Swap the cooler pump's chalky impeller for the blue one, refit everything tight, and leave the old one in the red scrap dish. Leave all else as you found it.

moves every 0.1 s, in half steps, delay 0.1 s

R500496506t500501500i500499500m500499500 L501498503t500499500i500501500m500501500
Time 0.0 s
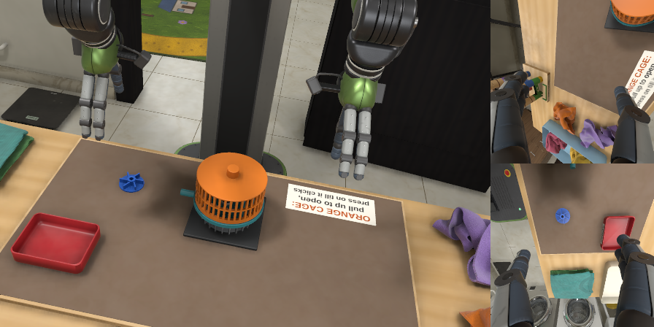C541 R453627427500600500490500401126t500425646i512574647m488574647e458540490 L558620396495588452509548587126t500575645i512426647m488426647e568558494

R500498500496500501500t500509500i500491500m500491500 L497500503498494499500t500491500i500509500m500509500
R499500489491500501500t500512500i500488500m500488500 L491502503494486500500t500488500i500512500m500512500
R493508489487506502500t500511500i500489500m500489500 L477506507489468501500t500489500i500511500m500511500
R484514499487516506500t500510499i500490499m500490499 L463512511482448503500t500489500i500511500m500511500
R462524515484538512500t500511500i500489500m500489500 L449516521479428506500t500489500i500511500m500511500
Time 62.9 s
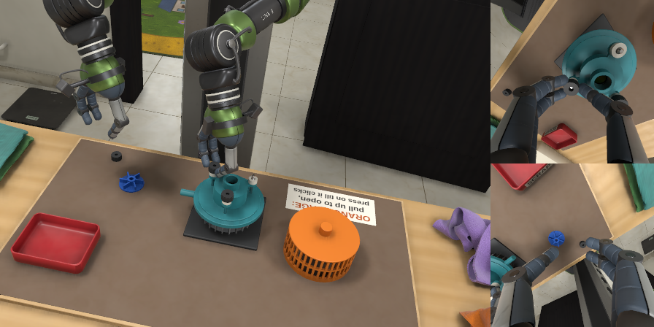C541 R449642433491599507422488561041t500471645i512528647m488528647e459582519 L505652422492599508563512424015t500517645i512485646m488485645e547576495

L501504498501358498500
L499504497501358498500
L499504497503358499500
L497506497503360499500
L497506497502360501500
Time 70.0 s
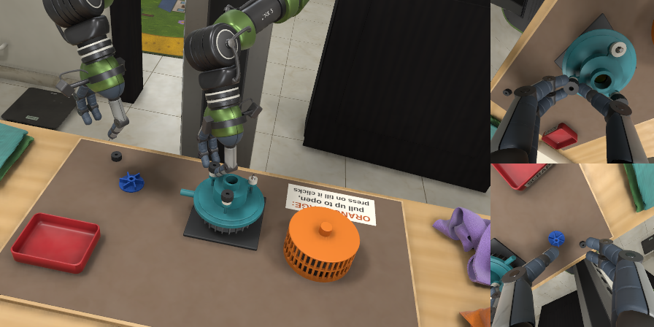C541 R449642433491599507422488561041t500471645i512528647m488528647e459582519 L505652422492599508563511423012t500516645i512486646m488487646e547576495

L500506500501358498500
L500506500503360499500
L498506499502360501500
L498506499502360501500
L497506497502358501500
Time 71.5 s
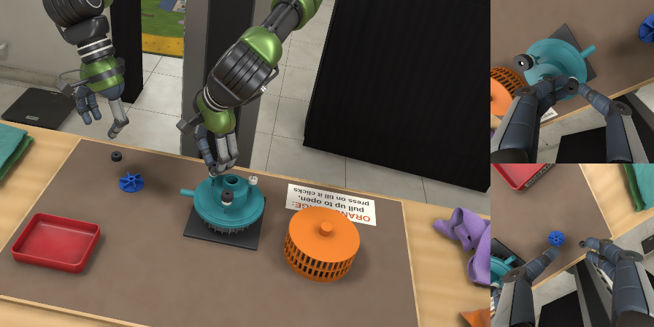C541 R449642433491599507422488561041t500471645i512528647m488528647e459582519 L504652423508599492427511568012t500516645i512486646m488487647e549572485

L500506494499360502500
L502506494499360502500
L502506494499368502500
L499504496499408502500
L501500496497454501500
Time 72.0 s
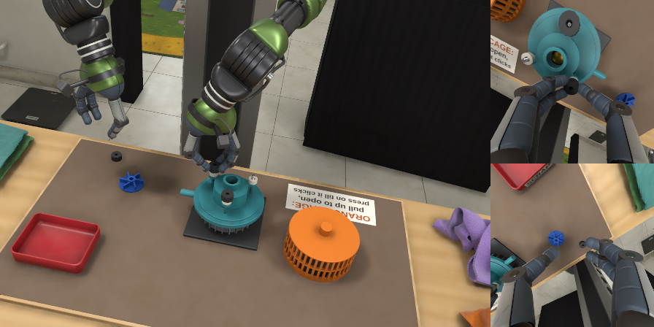C541 R449642433491599507422488561041t500471645i512528647m488528647e459582519 L504652422511599504406511467012t500516645i512486646m488487647e553577496

hold
hold
hold
hold
R513504492t500498500i500502500m500502500 L501494496
R530506485 L503480497
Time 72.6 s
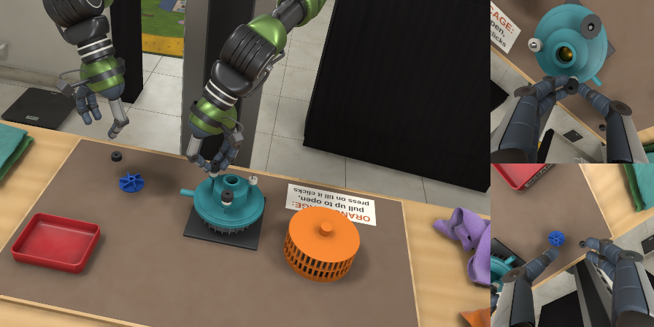C541 R449642433491599507422488561041t500471645i512528647m488528647e459582519 L504651422509599505415510449012t500516645i512486646m488487647e554578499

R558508470m500502500 L514466494
R586510456 L534462492502498501500
R615512444 L573474488502496501500
R632514437 L611490483502494501500
R641514434499500497500 L637502479500492500500
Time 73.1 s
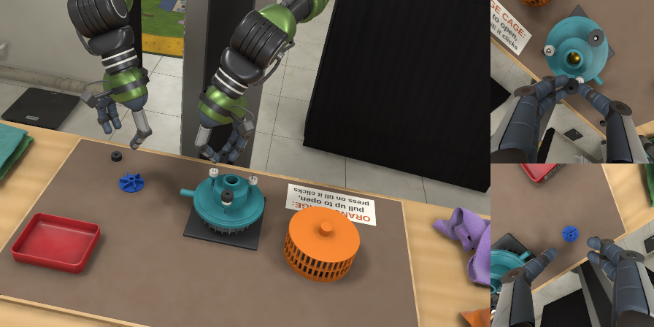C541 R463643426490599508422488561044t500469645i512530647m488530647e457582514 L510644421509599505415510448012t500515645i512486646m488487647e557579501

R642514432 L647506480500490500500
R642514432 L652510479500488500500
R640514432 L649516481500486500500
R630512437499500497500 L648526478500482500500
R615512444 L645536480501480498500
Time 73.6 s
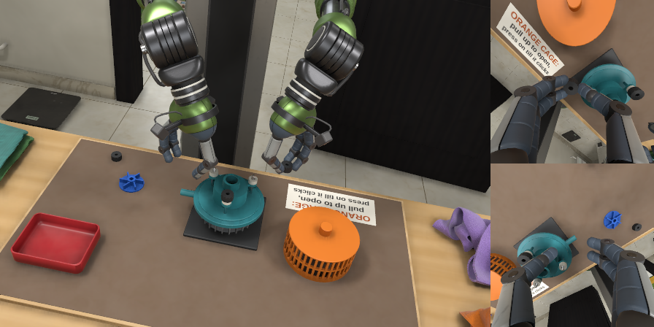C541 R494645412490599507422488561044t500469645i512530647m488530647e462581496 L542644418507600506420509441012t500515645i512486646m488487647e565581505

R584510460 L645544480498478499500
R553508473 L643550481498476499500
R526506485 L636562481498474499500
R512506489 L628574480499474497500
L617588483499476497500
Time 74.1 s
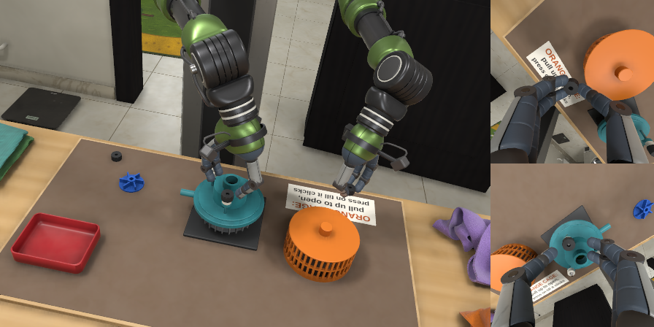C541 R512646404491599507422489561044t500469645i512530647m488530647e469577485 L575653414505600506431508428012t500515645i512486646m488487647e571580502

R502506494 L602596483498478499500
L576596485500484500500
L549588486500490500500
L525570489
L509554492499498497500t500492498m500507497
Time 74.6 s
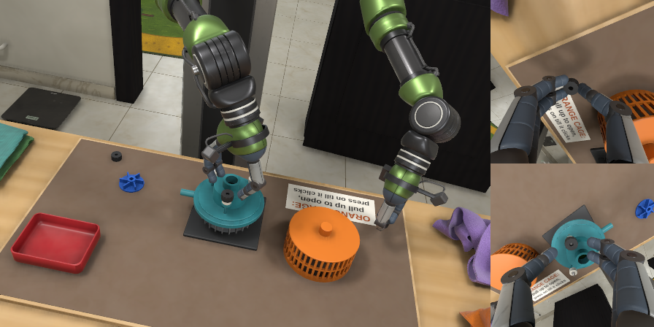C541 R512646403491599507422489561044t500469645i512530647m488530647e470577484 L596672411504600507443508418012t500515645i512486646m488487647e579575489

L500534494
hold
L499516496500500500500i500508497m500508497
hold
hold
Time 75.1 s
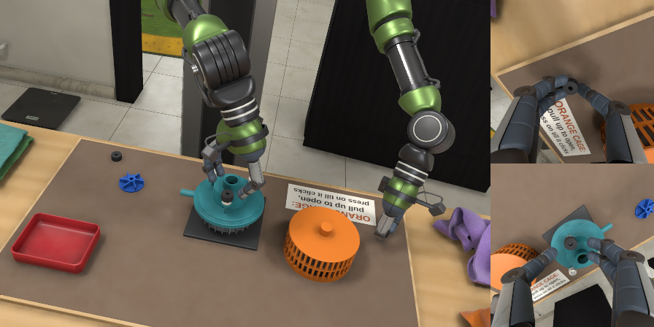C541 R512646404491599507422489561044t500469645i512530647m488530647e470577484 L597677411505600506444508418012t500515645i512485646m488486647e581572484

R502506494
hold
R502506494
R501506492
hold
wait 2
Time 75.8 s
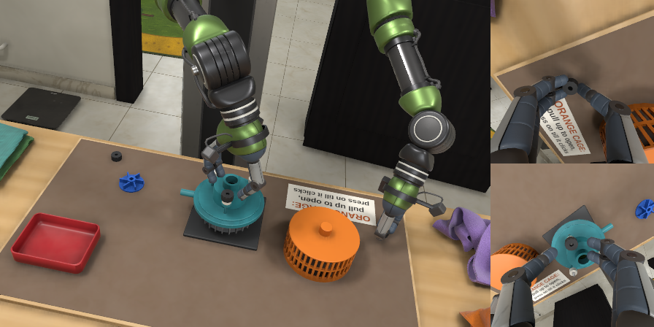C541 R512646403491599507422489561044t500469645i512530647m488530647e470577484 L597677411505600506444507418012t500514645i512485646m488486647e581572484

R501526496t500504500i500496500m500496500 Lt500495499i500507498m500507498
R502544494t500512500i500488500m500488500 Lt500498499i500502499m500502499
R502546494i500488500m500488500 Lt500501500i500499500m500499500
R502534494t500512500i500488500m500488500 L499514496t500502500i500498500m500498500
R501522496499498497500t500506500i500494500m500495500 L499504496t500504501i500497500m500497500
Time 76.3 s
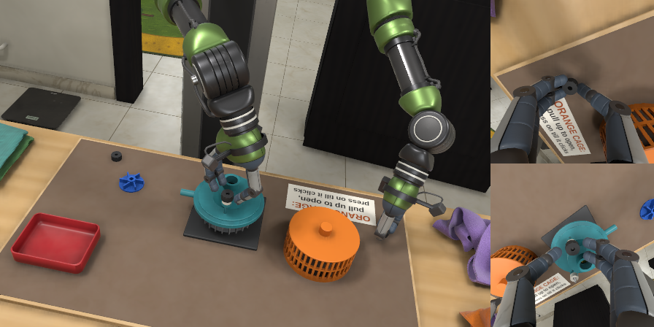C541 R512651403491599507422489561027t500478645i512522647m488522647e470577483 L597677411505600506444507418013t500514644i512484647m488484647e581572484

Rt500506498i500495498m500495498 L499490497t500506501i500496500m500497500
Rt500513495i500490496m500489496 L499470497t500516501i500488500m500487499
R499506496500500500500t500515493i500488495m500487495 L496452499502504501500t500512501
R499504496t500513494i500490496 L482432498503520499500t500508500i500493500m500492500
Ri500490497m500488496 L465418497503538499500m500497500
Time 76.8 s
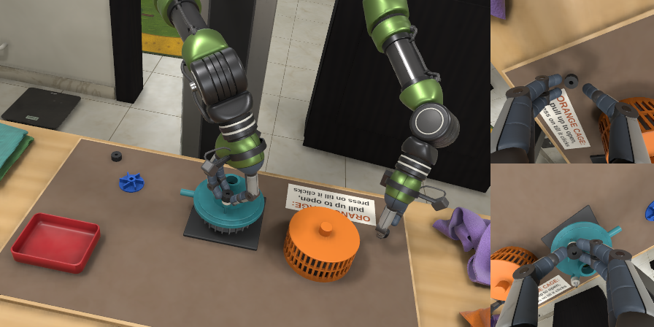C541 R512653403492600506421490561012t500486644i512514645m488516646e470577483 L596672411505600506443508418036t500527645i512474647m488474647e579575489

L449406496503554497500t500501500
R499504496500496500500 L442400496503564497500
R499504496500468500500t500513495 L444406497503564497500
R501504498500434500500 L450420499505556497500
R501506498500400500500t500514494i500490496m500488496 L463444497505540497500
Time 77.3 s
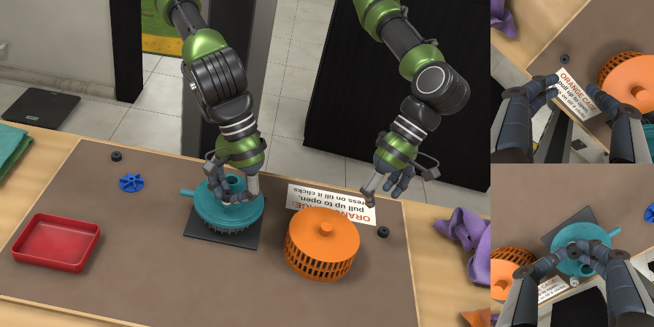C541 R512653403492599506418490556011t500486644i512513646m488515646e470577483 L586650411510599505416511446041t500529646i512472647m488472647e575578495

R501506498500380500500t500517492i500488495m500487495 L477466495503526499500
R501506498500370500500t500519491i500487494m500485494 L489486494502514501500
R499506496500366500500t500520490i500486494m500484493 L495498496
R497506495502366501500
R498506493502366501500
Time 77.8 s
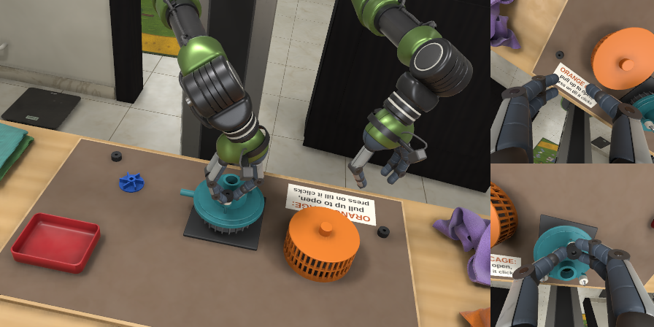C541 R513653404490599496404489473011t500486644i512513645m488514646e472573474 L581642411512599504407512465041t500529646i512472647m488472647e574578495

R498506493502366501500
R497508491502366501500
R497508489502366501500
R498508487502366501500
R498508487500366500500
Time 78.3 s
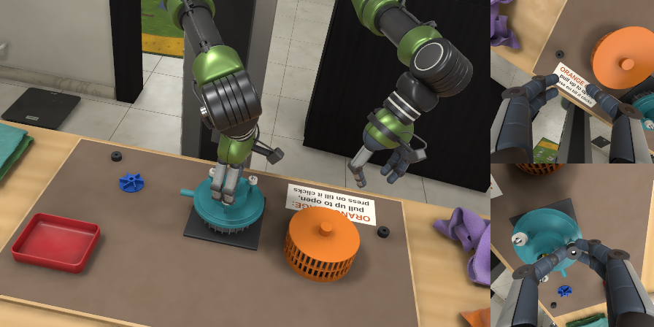C541 R512653404498599489475489404011t500485644i512512645m488514646e479565462 L581642411511599504407512465041t500529646i512472647m488472647e574578494

R499508485499366502500
R499508485499366502500
R500508485499366502500
R500506485499366502500
R500506485499366502500
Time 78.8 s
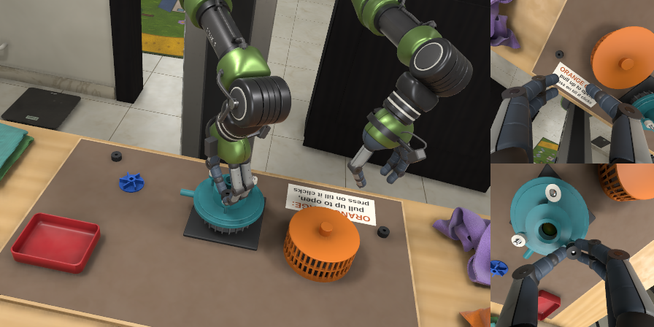C541 R512653404508599493570489429010t500485644i512512645m488513645e484563461 L581642411511599504407512465041t500529646i512472647m488472647e574578494

R500506485497366501500
R502504488497366501500
R502504488497366501500
R504504489497364501500
R504504489497364501500
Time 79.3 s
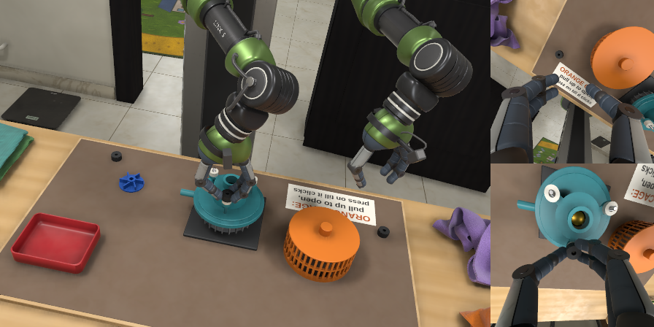C541 R511653404511599504597489524010t500486644i512512645m488514646e481570472 L581642411511599504407512465041t500529646i512472647m488472647e574578494

R505504491496366499500
R505504491496366499500
R505502491496374499500
R504502493496414501500
R502504492498458499500
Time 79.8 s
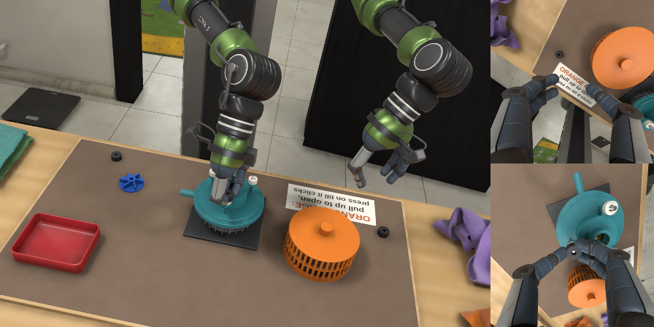C541 R512653403503599511529489595010t500486644i512513646m488514646e474576482 L581642411511599504407512465041t500529646i512472647m488472647e574578494

hold
R502504494500498500500
hold
hold
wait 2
L499504496
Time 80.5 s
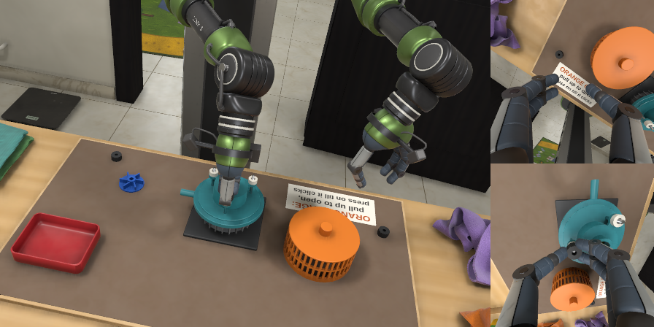C541 R512653403501600510510490599010t500486644i512513646m488514646e473577484 L581642411511599504407512465041t500529646i512472647m488472647e574578494

L500504494
hold
hold
L499506496
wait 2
Rt500510496i500493497m500492497
Rt500500501i500499500m500499500
Rt500498500i500501500m500501500
R501504496500506500500t500497500i500502500m500502500
R501500496500520500500t500497499i500503499m500503499
